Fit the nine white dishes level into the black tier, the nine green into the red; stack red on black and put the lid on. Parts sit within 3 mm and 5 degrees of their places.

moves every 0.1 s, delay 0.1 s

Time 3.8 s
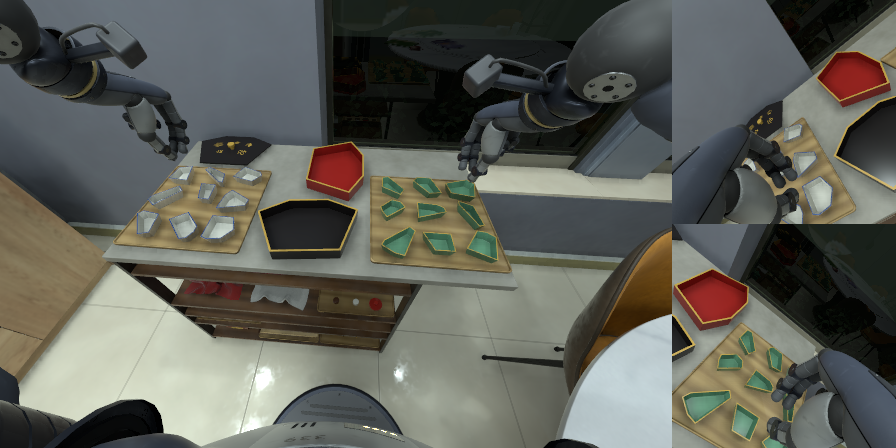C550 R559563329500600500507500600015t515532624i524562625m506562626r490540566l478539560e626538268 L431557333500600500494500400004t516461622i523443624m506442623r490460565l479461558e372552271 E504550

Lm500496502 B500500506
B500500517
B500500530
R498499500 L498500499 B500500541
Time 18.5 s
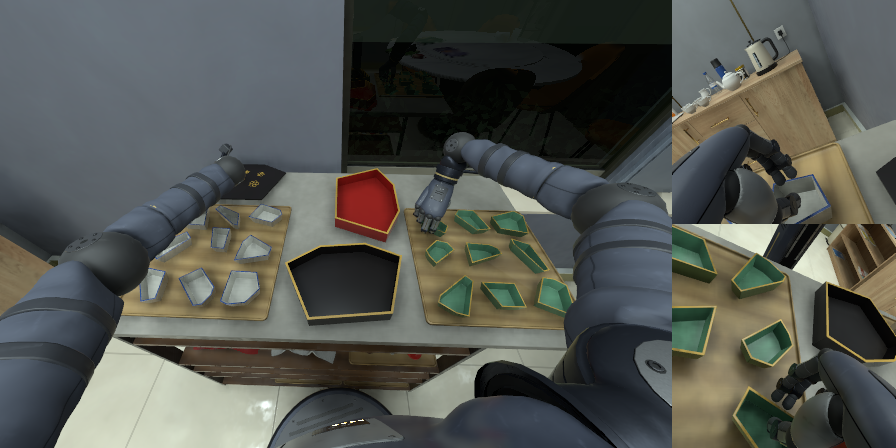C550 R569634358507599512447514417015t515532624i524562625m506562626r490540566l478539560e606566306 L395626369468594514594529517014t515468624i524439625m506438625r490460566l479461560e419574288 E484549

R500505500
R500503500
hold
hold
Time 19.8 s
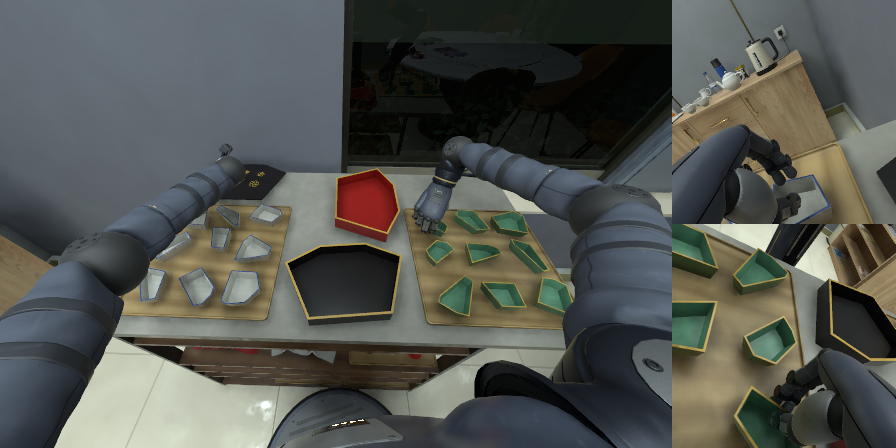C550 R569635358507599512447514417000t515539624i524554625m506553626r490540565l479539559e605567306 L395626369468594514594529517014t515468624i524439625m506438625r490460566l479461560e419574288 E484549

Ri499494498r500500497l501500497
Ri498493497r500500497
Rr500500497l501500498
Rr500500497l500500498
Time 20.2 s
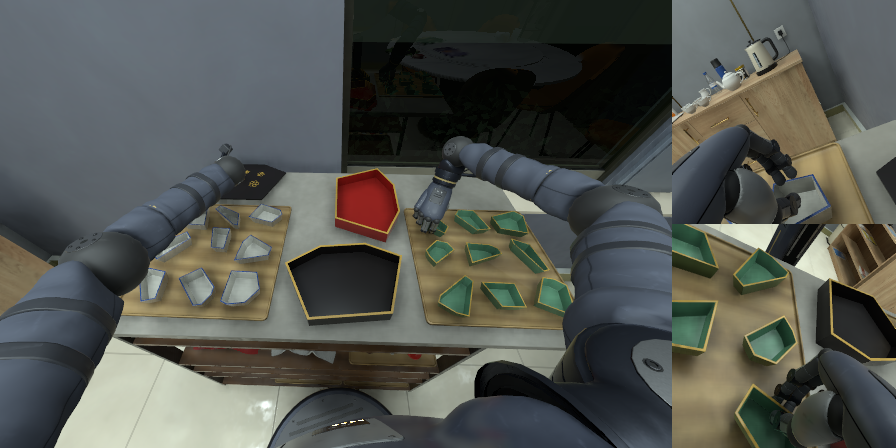C550 R569635358507599512447514417000t515540624i523553625m505553625r490540562l479539556e605567306 L395626369468594514594529517014t515468624i524439625m506438625r490460566l479461560e419574288 E484549

hold
Ri499494498r500500497l500500498
R500498500 L501499500
R500489500r500501498l500501498 L506494500500499500500
R500480500e503490500 L512490501500498500500
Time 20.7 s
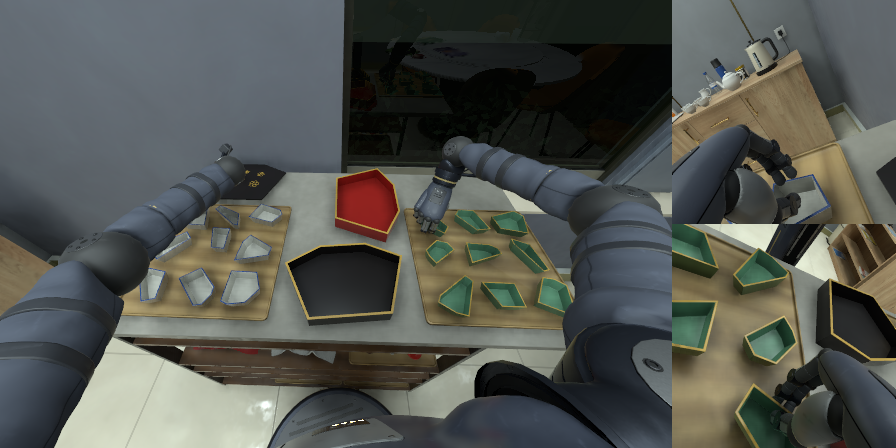C550 R569635358507599512447514417000t515540624i523554625m505553625r491540558l479539553e606566306 L396626368468594514594529517014t515468624i524439625m506438625r490460566l479461560e420573288 E484549

R499474500500501500500e504487499 L515495501500498500500
R498473500500503500500r499501499l500501499 L513503500500498500500
R495479502500507500500 L507505500
R491486505499511500500 L502502500
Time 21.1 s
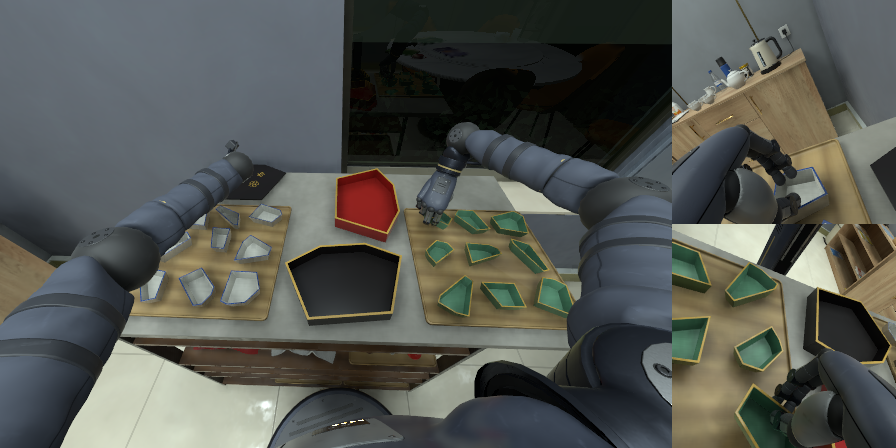C550 R568624359508599512444514419000t515540624i523554625m505553625r490541557l478541552e607562306 L401625369468594513593529520014t515468624i524439625m506438625r490460566l479461560e425573290 E484549

R488493507499515500500r500502499l500501499
R486498507500518500500
R486500507500519500500
R487500507500518500500
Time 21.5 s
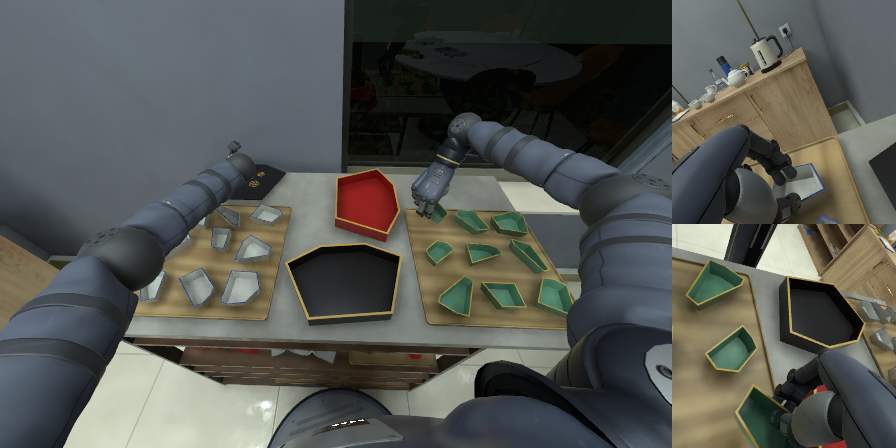C550 R563621361510599509426514434000t515540624i523554625m505553625r490543556l478542551e606562306 L401625369468594513593529520014t515468624i524439625m506438625r490460566l479461560e425573290 E484549

R486500508501518500500
R486500508501519500500
R486500508500519500500
R486499507500518500500e501497499
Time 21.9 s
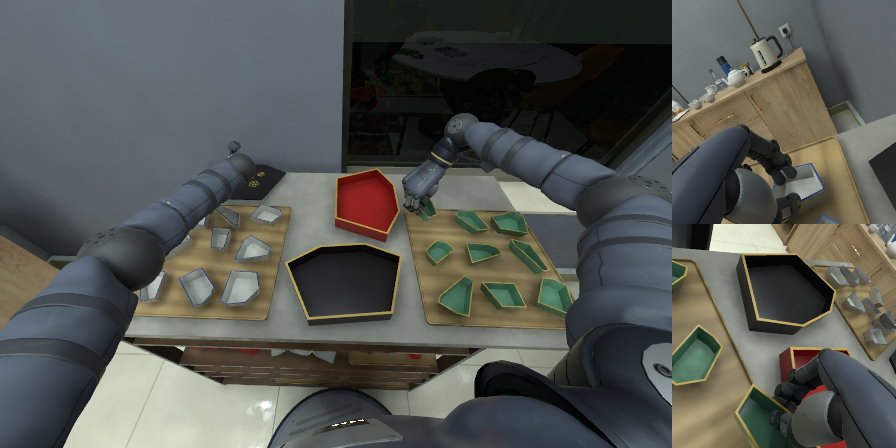C550 R557622365513599505411514458000t515540624i523554625m505553625r490543556l478542551e606563307 L401625369468594513593529520014t515468624i524439625m506438625r490460566l479461560e425573290 E484549

R486499507501518500500
R487499508501518500500
R487500508500518500500
R486500507500518500500
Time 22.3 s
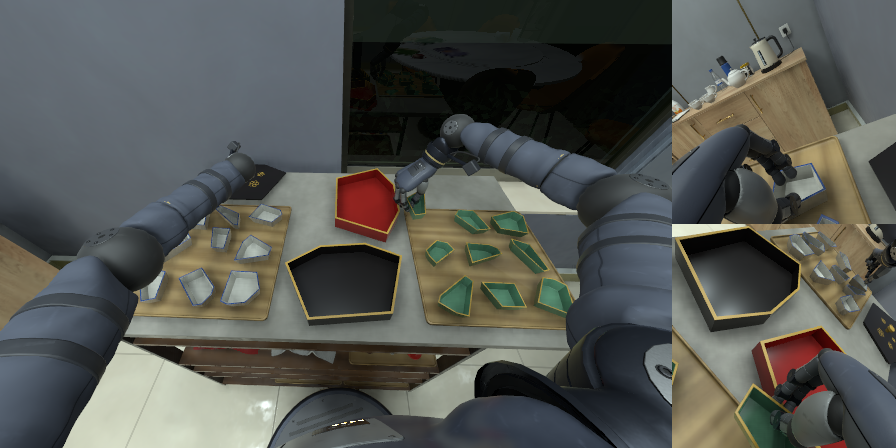C550 R551621368514599502402514484000t515540624i523554625m505553625r490543556l478542551e606562307 L401625369468594513593529520014t515468624i524439625m506438625r490460566l479461560e425573290 E484549

R486500507500519500500
R486500507501519500500
R486500507501518500500
R487499508500518500500
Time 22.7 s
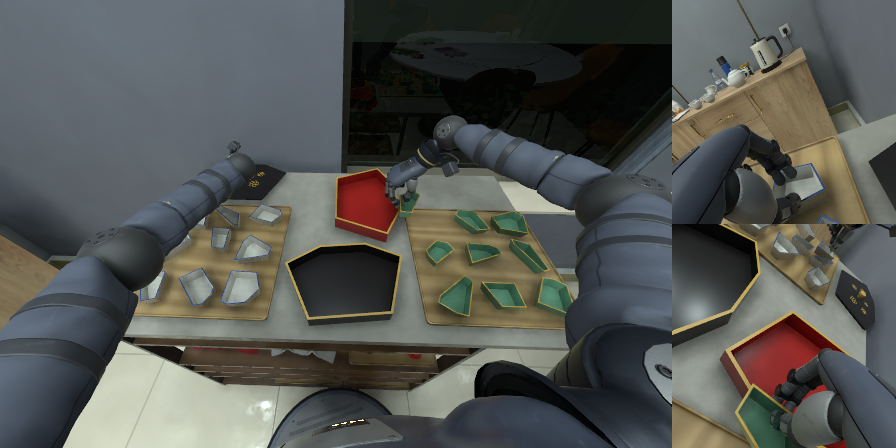C550 R545622371514599498402514512000t515540624i523554625m505553625r490543556l478542551e605563307 L401625369468594513593529520014t515468624i524439625m506438625r490460566l479461560e424573290 E484549

R486499508500518500500e497495503
R486500508501519500500
R487499507501519500500
R487499507500518500500
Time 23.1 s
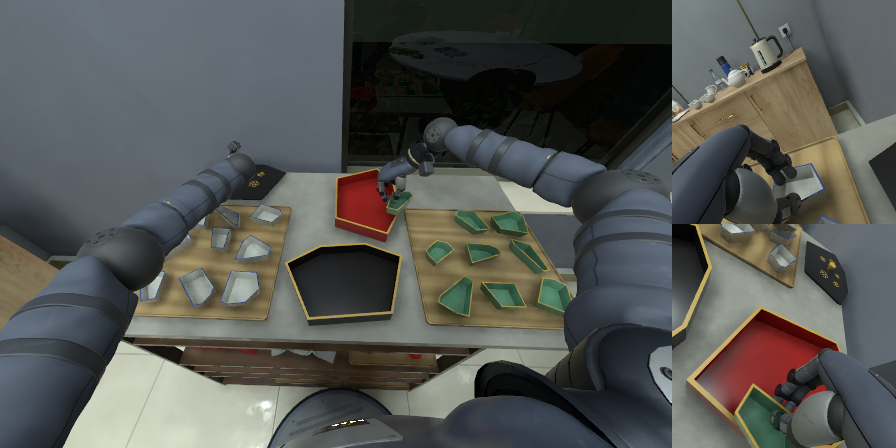C550 R539622375513599494409514539000t515540624i523554625m505553625r490543556l478542551e604561308 L401625369468594513593529520014t515468624i524439625m506438625r490460566l479461560e425573290 E484549

R486499508500518500500
R486500508500519500500
R487500507500519500500
R487500507500518500500
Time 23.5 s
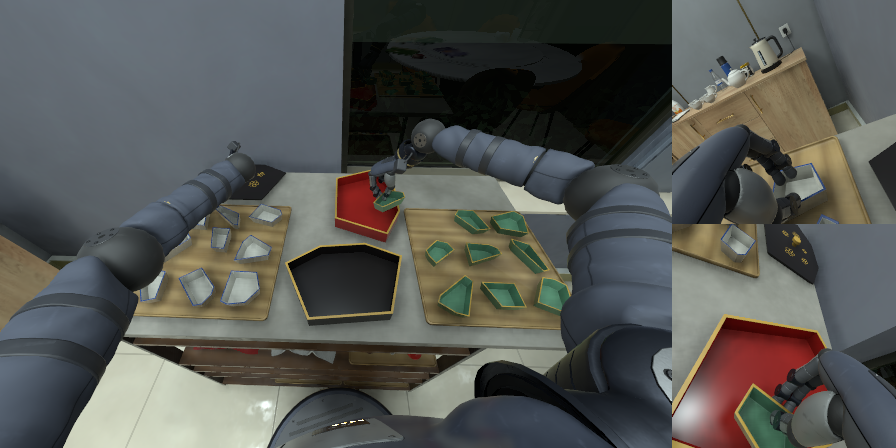C550 R533621378511599491424515563000t515540624i523554625m505553625r490543556l478542551e600561311 L401625369468594513593529520014t515468624i524439625m506438625r490460566l479461560e425573289 E484549

R486499507501518500500
R486499507501519500500e490494507
R486499507500519500500e488494508
R487500508500518500500
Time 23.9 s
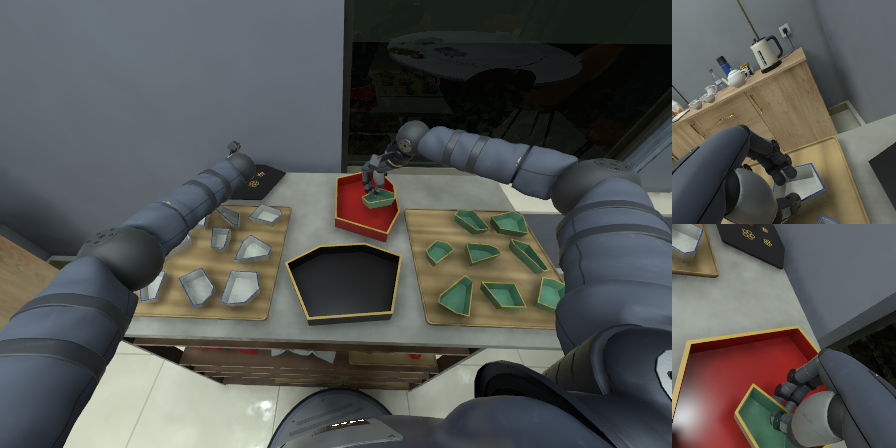C550 R527621381508599488444514582000t515540624i523554625m505553625r490543556l478542551e595559314 L401625369468594513593529520014t515468624i524439625m506438625r490460566l479461560e424573290 E484549

R487500508500518500500t500513495
R486500507500519500500
R487500507500519500500
R487499507500519500500
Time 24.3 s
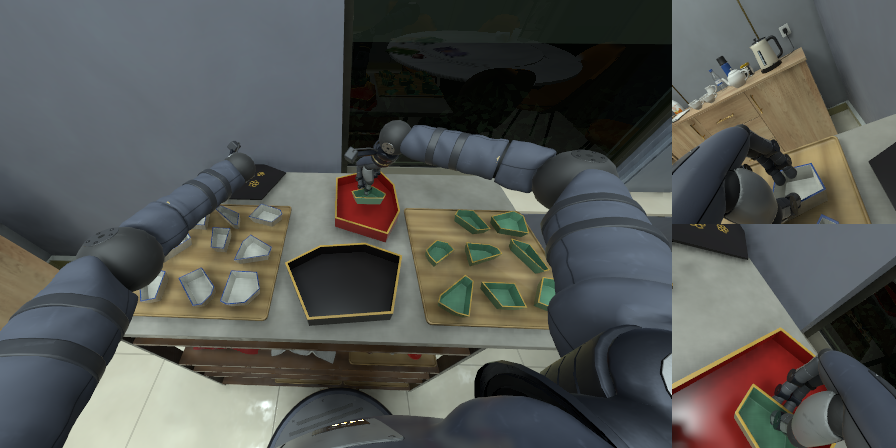C550 R521621384504599486469514594000t515540624i523554625m505553625r490543556l478542551e588559318 L401625369468594513593529520014t515468624i524439625m506438625r490460566l479461560e424573290 E484549

R487499507500518500500
R487500507500518499500
R489500506500515499500
R491499505501512500500
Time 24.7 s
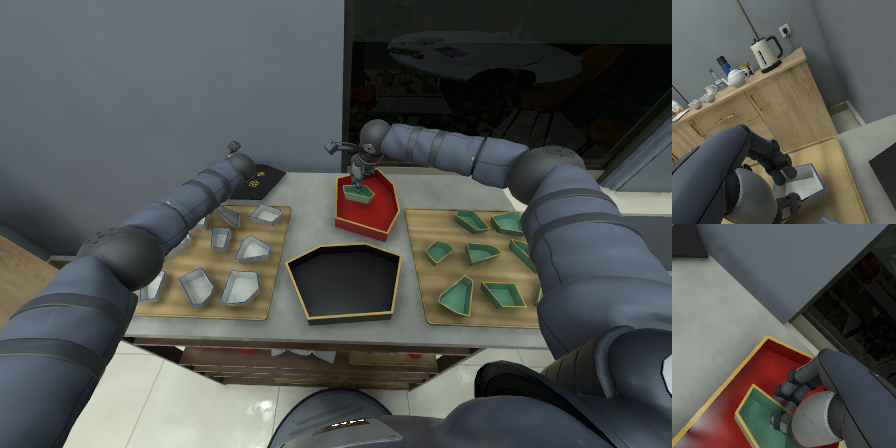C550 R515621387501599485496515599000t515540624i523554625m505553625r490543556l478542551e580560321 L401625369468594513593529520014t515468624i524439625m506438625r490460566l479461560e424573290 E484549

R495499502
R499500500500502500500
hold
hold
